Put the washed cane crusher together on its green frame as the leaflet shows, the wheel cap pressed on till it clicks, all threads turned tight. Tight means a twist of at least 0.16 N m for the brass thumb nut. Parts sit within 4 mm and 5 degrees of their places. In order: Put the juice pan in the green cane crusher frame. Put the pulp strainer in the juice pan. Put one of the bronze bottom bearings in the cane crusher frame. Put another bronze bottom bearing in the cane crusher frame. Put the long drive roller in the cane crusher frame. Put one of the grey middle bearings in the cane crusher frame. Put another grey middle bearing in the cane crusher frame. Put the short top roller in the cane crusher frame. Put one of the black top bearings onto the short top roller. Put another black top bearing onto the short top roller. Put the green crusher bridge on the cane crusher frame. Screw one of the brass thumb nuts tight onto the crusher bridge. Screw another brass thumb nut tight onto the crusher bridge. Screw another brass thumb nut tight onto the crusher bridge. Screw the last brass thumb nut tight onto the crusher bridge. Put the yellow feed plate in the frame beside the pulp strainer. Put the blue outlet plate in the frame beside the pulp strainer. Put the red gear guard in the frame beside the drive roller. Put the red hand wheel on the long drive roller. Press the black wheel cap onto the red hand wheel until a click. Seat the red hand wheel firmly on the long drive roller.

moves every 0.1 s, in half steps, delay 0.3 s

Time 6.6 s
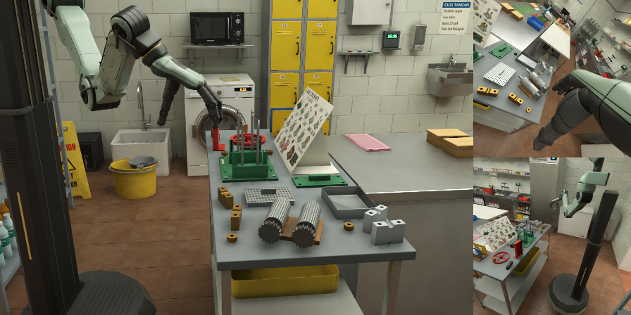C519 R470565511500600500600500495115t519487648i527625649m505626650r484626645e400558565

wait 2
Ri501500500m501500500r500488501
Ri502500500m502500500r500451492
Ri503500500m502500500r502430465
Rm502500500r503442438
Rr503474446
hold
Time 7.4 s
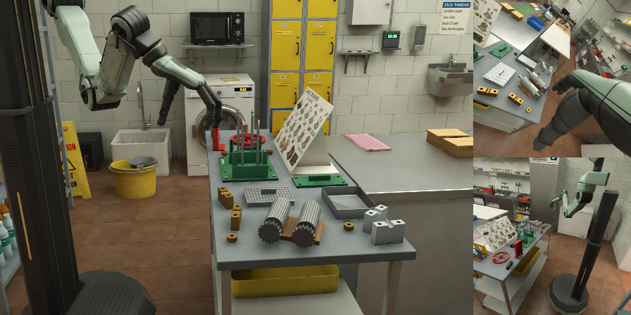C519 R470565511500600500600500495115t519487648i529625649m507626650r483590642e400558565

Rr500500492
hold
B499500498
B498500492
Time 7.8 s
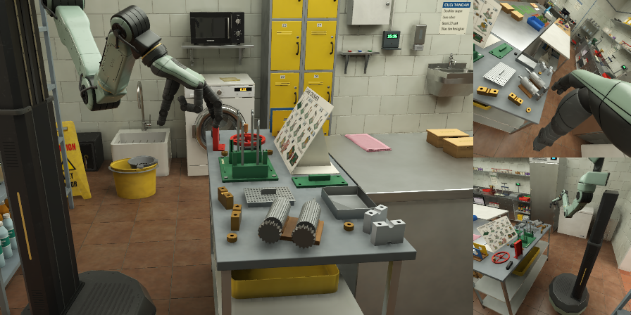C519 R470565511500600500600500495115t519487647i530625649m508626650r486548581e400558565

B496500485
B493500477
R496498498 B491500469
B489500462
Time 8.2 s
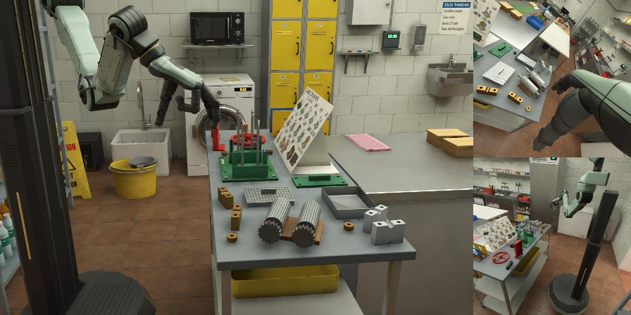C519 R467565508500600500600500493115t519487647i530625649m508626650r486548580e397558563

B487501456
R498500500 B485501451
B484501447
R498500500 B483501443
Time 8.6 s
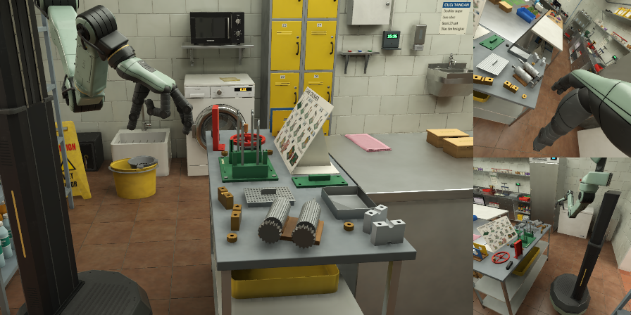C519 R451565497500600500599500484115t519487647i530625649m508626650r486548580e389558559

B481501438
B480501435
R498498501 B480501434
R498498501 B480501433
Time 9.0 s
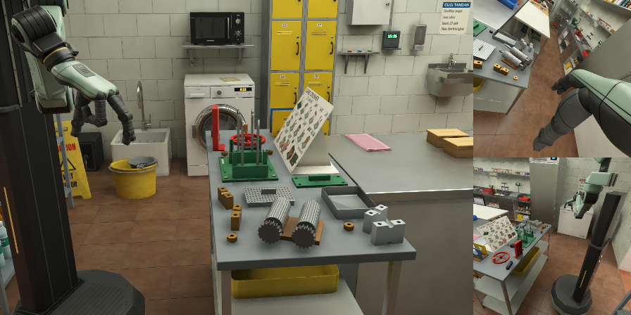C519 R414565478500600500594500465115t519487647i530625649m508626650r486548580e364558551

B480501433
B481501434
B481501436
B481501438
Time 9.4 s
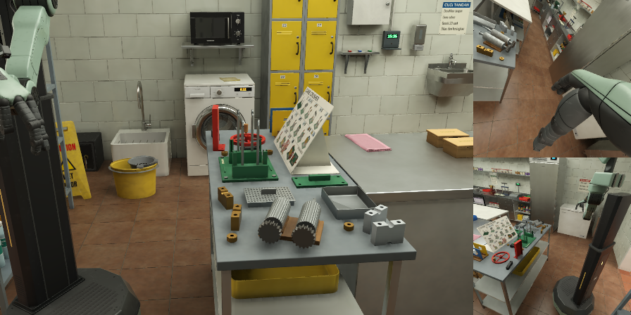C519 R373565466500600500585500447115t519487647i530625649m508626650r486548580e338558548

B482501442
B484501446
B486501451
B487501457
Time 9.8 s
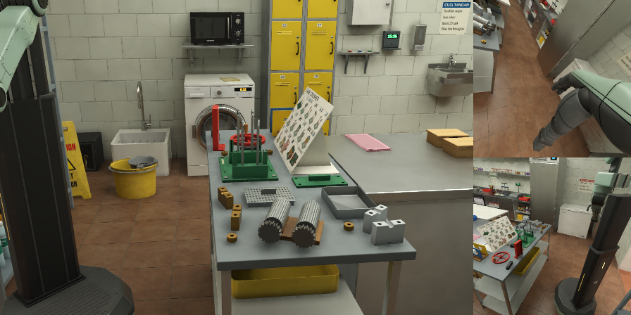C519 R338565463500600500575500433115t519487647i530625649m508626650r486548580e320558549

R504500499 B489501464
B491501471
R503500500 B493501477
B495501485
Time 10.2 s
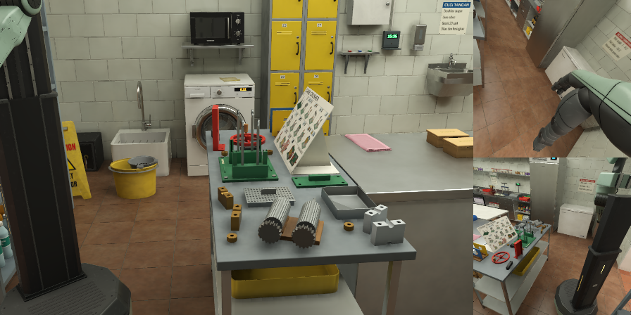C519 R305565466500600500563500422115t519487647i530625649m508626650r486548580e299558554

R506500500 B498500493
B502500498
B507500500
B514500500
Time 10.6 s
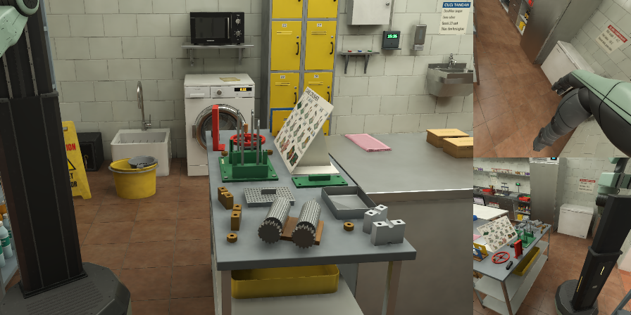C519 R295565468500600500559500419115t519487647i530625649m508626650r486548580e293558556

R501502498 B521500499
B528500499
B534500499
B540500499
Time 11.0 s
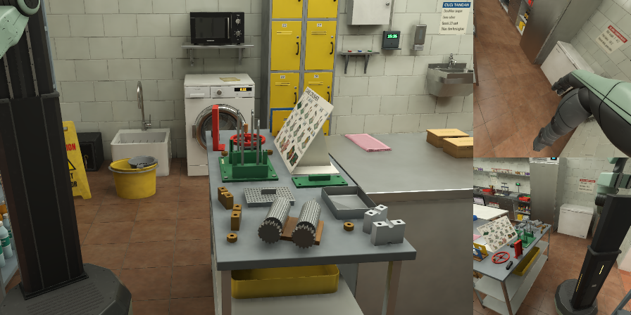C519 R299565464500600500559500420115t519487647i530625649m508626650r486548580e297558552

B546500499
B550500500
B554500500
B558500501
